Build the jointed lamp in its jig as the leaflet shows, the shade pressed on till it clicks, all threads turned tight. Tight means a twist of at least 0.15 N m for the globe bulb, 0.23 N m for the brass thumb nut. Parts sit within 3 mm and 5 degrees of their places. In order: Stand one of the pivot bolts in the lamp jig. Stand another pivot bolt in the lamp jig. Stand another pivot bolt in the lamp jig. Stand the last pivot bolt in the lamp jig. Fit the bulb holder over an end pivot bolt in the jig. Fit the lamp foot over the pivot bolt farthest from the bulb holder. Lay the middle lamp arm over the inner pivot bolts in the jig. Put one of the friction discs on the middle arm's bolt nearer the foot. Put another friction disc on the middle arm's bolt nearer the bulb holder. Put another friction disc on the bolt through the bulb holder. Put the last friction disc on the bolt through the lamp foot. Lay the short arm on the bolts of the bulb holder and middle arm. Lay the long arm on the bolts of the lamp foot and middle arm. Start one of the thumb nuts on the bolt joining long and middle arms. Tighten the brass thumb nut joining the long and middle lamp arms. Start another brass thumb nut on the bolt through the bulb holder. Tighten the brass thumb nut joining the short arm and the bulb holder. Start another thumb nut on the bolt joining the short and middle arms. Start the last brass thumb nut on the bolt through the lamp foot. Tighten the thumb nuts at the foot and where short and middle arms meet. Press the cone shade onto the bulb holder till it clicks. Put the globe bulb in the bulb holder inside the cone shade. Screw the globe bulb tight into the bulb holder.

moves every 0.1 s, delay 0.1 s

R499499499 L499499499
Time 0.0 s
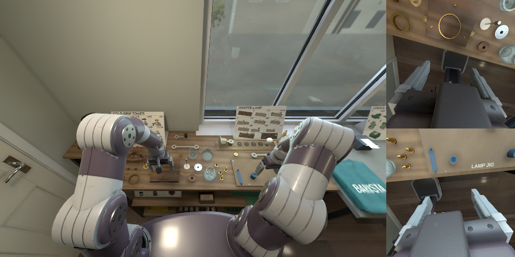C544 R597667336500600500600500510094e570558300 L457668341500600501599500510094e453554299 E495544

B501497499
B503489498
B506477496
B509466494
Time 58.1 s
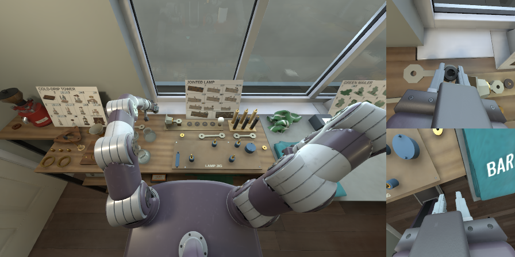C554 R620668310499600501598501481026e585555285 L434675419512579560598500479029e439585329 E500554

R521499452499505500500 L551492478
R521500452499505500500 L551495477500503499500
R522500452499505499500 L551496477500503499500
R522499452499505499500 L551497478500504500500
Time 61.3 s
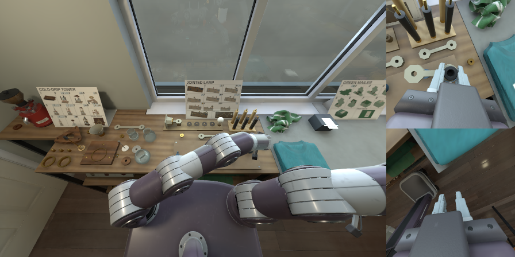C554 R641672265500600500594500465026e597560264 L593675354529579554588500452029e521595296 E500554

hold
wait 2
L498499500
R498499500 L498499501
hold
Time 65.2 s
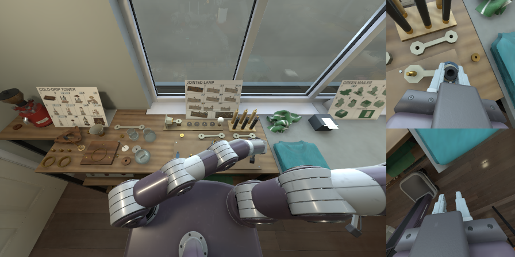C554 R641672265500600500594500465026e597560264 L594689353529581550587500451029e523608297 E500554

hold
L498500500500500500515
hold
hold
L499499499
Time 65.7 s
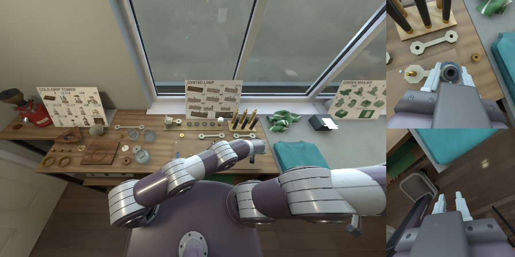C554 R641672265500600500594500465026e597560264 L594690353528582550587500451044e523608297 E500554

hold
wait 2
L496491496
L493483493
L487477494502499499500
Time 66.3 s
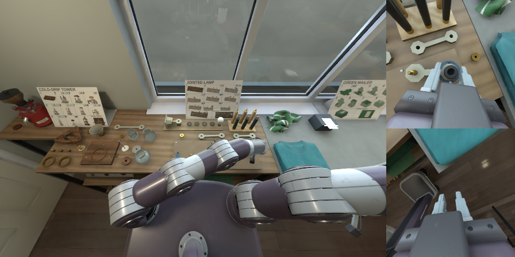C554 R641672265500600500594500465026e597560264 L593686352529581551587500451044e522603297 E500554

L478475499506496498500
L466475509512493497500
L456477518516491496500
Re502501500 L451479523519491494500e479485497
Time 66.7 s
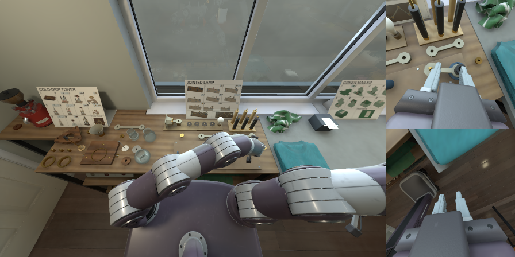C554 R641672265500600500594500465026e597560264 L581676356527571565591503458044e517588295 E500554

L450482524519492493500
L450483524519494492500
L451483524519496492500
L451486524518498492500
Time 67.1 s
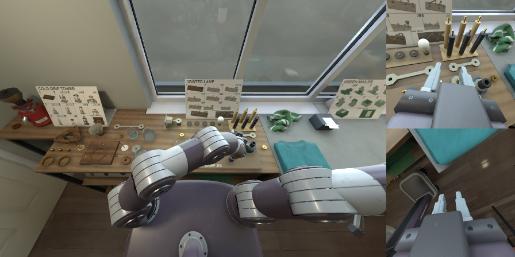C554 R641670265500600500594500465026e597559264 L561667366528547584594503466044e507584296 E500554

R499499500 L451487523516500492500
L451488523515502492500
L452489522513504493500
L452492521508507495500
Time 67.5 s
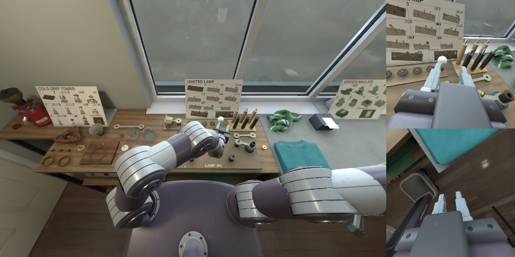C554 R641670265500600500594500465026e597559264 L541662375536525590593500463044e496585302 E500554

L455494519503508498500
L470497512500505499500e479493516
Re500501500 Le499494515
Re498503500 L499499500e510494514
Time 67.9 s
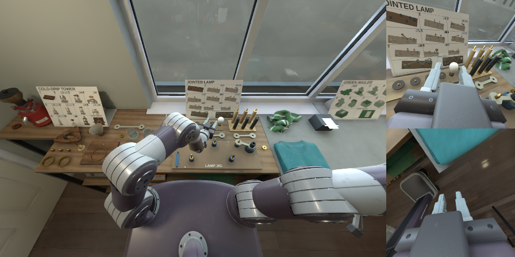C554 R641671265500600500594500465026e598560264 L529662380543522587590498456044e488584310 E500554

Re497503500 Le511495512
hold
hold
L498499500
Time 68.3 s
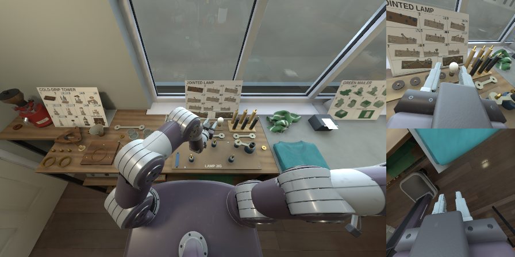C554 R641672265500600500594500465026e597561264 L529663380543522587590498456044e490583313 E500554

hold
hold
L498499500500500501523
L483500506494502503500
L464501514487504506500
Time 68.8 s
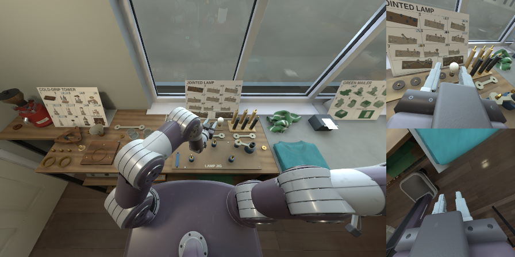C554 R641672265500600500594500465026e597561264 L528662380543524587590499456062e488581314 E500554

L450503518482501509500
L446504518479495511500
L446505518478491511500
L447506518477489510500
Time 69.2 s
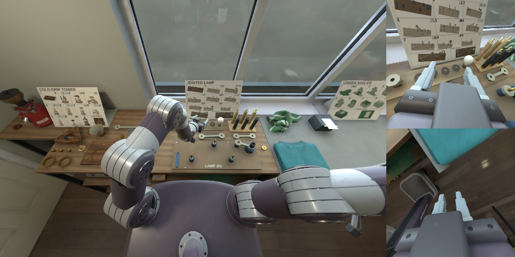C554 R641672265500600500594500465026e597561263 L508664388537551578591499458067e474570317 E500554

L447507517477488509500
L448507516477488508500
L459505512481490506500
L474503508488493504500
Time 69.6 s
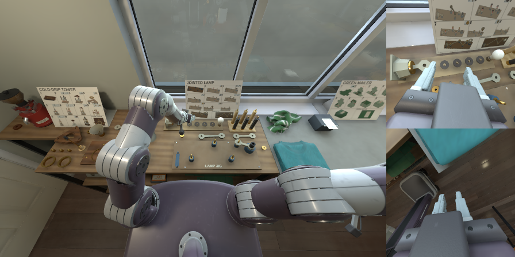C554 R641672265500600500594500465026e597561264 L486667395518577561596498473067e465566320 E500554

L483502505492496502500
L482501505494496503500
L480501506494496503500
L484501505493497501500
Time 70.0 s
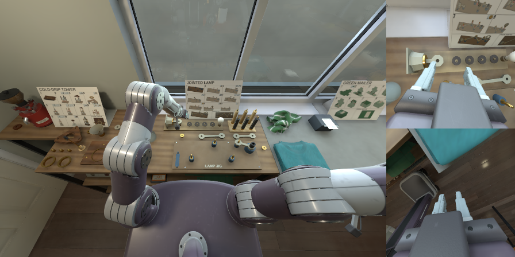C554 R641672265500600500594500465026e597561263 L479669398510585552598500480067e463566324 E500554

L486502504493498500500
L477504507489495501500
L461508512483491502500
L453512514479490503500
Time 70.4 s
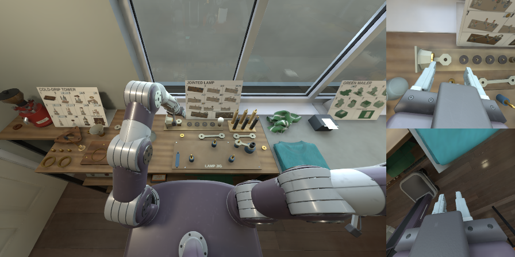C554 R641672265500600500594500465026e597561264 L470671401506592539599499487067e458571329 E500554

L454514513478490502500
L466516509484492502500
L483517503492496501500
L495512499
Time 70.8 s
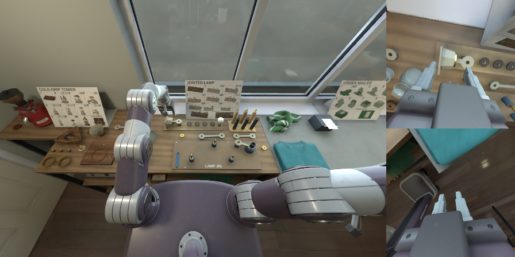C554 R641672264500600500594500465026e598561263 L454678405500599514600500500067e453586337 E500554

L499504498
L499500499
hold
hold
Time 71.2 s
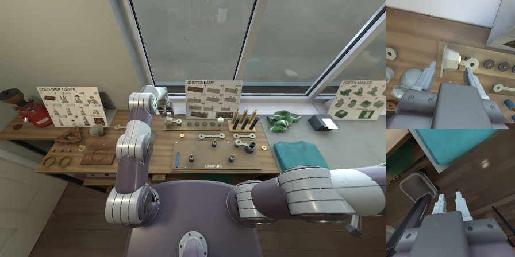C554 R641672265500600500594500465026e597561263 L453680405500599513600500500067e452587338 E500554

L500505500
L501512499500499500500
L500518499
L500521500
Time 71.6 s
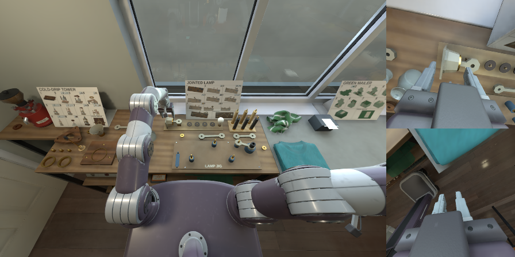C554 R641672265500600500594500465026e597561263 L454684405500599513600500501067e452591339 E500554

L499521500
L499516500501500500500
L499509499
L499503499
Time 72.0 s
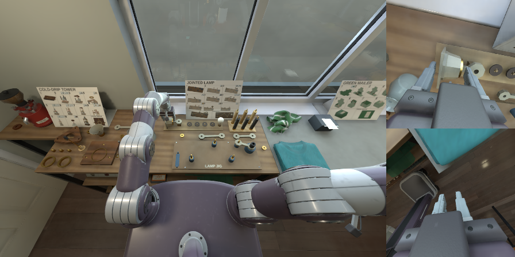C554 R641672265500600500594500465026e597561263 L454692406500599513600500501067e453596340 E500554

L499500499
hold
L499499499500500500460
L499499499500500500460
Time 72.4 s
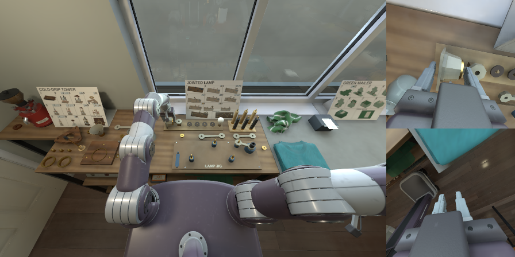C554 R641672265500600500594500465026e597561263 L454692406500599513600500501056e453596340 E500554

L499499499500500500460
L499499499500500500490
L499499499500500500490
L499499499500500500490
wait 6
L500499499
hold
hold
L499498499
L499490498
L500480497
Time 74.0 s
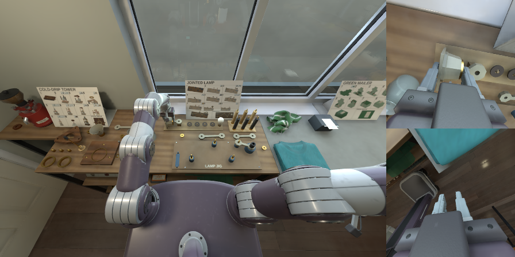C554 R641672265500600500594500465026e597561263 L454692405500599513600500501054e453595340 E500554

L502466490
L505458480
L510459468
L513467458
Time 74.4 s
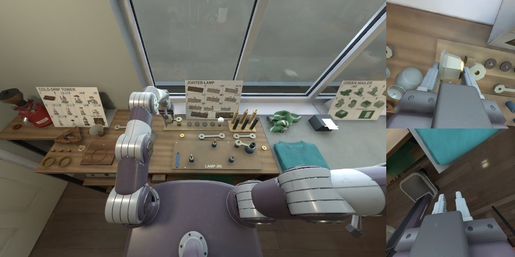C554 R641672264500600500594500465026e598561263 L456678400500599514600500501054e454578333 E500554

L515476452
L516483449
L516488447
L517491446
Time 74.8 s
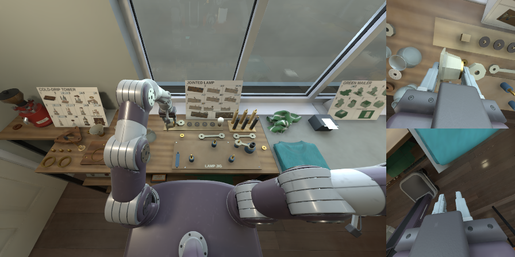C554 R641672265500600500594500465026e597561263 L463669380500599514600500501054e458561321 E500554

L517495445
L517497446
L516500446
L516504447
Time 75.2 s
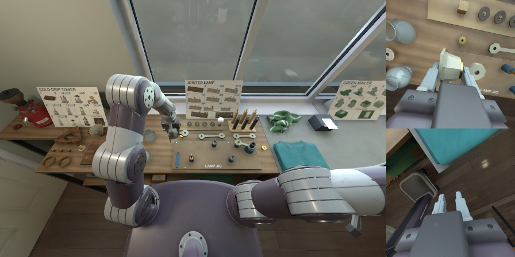C554 R641672265500600500594500465026e597561264 L471667358500599514600500501054e463552309 E500554

L515512451
L512518458
L507520473
L503519487500501500500
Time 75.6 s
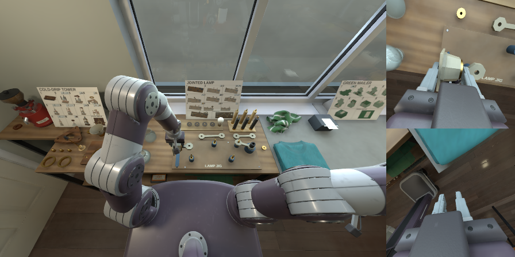C554 R641672265500600500594500465026e597561264 L477673340500599514600500501054e467553306 E500554

L501511495
hold
L499499498
hold
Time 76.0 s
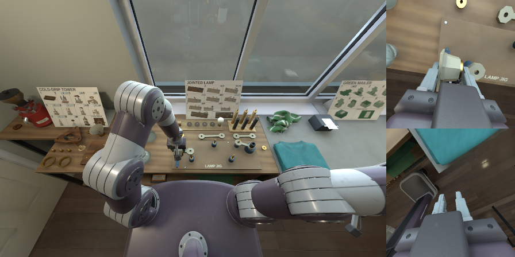C554 R641672265500600500594500465026e597561264 L478678338500599514600500500053e468555306 E500554

hold
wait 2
L499499500
L499499501
hold
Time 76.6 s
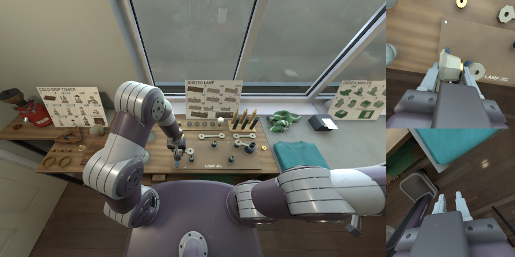C554 R641672265500600500594500465026e597561264 L478678338500599514600500500053e468555307 E500554

hold
hold
L501499495502500499500
L502500492503501499500
L503503490503501499500
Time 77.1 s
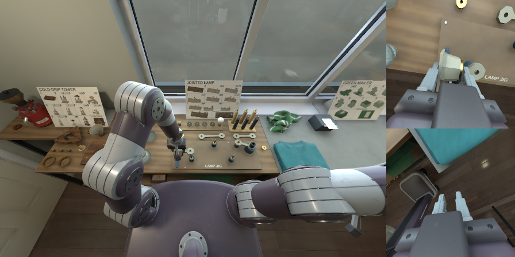C554 R641672265500600500594500465026e597561263 L478678337500599515600500500053e468556303 E500554

L502506491503501499500
L501508494
L498510497
L498509499
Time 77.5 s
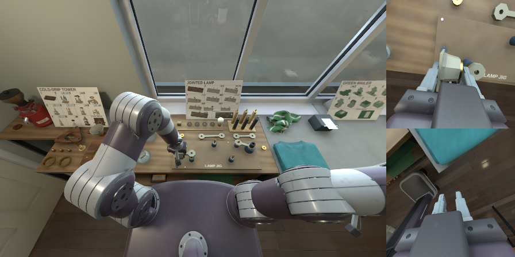C554 R641672265500600501594500465026e598561264 L480680335505598519600496499054e467559301 E500554

hold
hold
hold
L498498499
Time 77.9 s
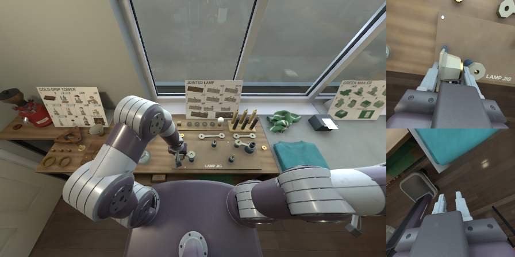C554 R641672265500600500594500465026e597561263 L479682334501598518600499498054e468560300 E500554

hold
hold
hold
hold
L498500499
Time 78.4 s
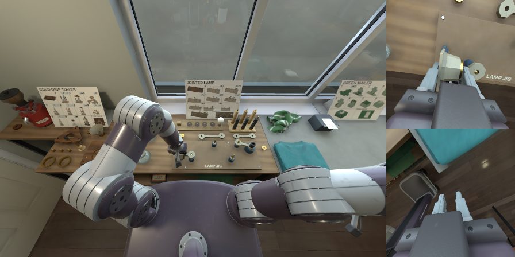C554 R641672265500600500594500465026e597561264 L479682334501598518600499498054e468560300 E500554

L498502499
L499503500
L499505500
L499499500500500500500
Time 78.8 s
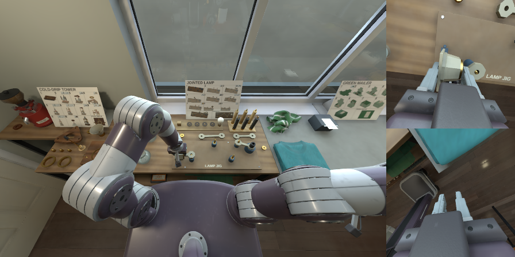C554 R641672265500600501594500465026e597561264 L480683334504598519600497498054e467561301 E500554

L498498500500500502500
hold
hold
hold
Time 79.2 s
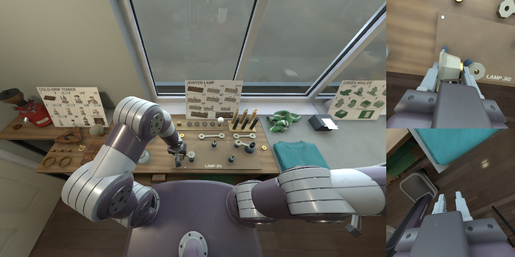C554 R641672265500600500594500465026e597561264 L479683334502598519600498498053e467561300 E500554

hold
hold
hold
L499494499
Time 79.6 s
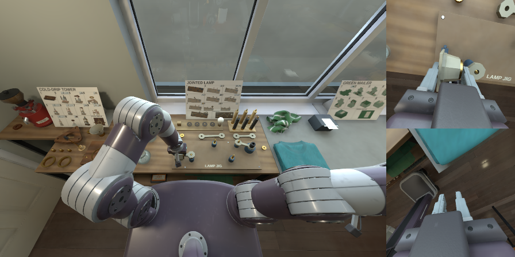C554 R641672265500600500594500465026e597561264 L479683334502598519600498498053e467561300 E500554

L499489499
L499487501
L498488504500500501500
L497491509
